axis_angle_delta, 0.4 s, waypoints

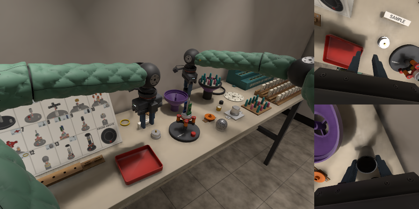R 975 -226 69, 0 0 -100, 100 -7 0, 47. L 671 109 123, 0 0 -100, 35 -94 0, 31. Camera 104 273 587, 80 -28 -54, -31 -95 4

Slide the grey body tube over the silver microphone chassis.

right position: 0.0 -0.1 1.3; rotation: 0.42 -0.90 -0.13 0.2; gripper: 3.7
left position: 0.0 0.0 0.0
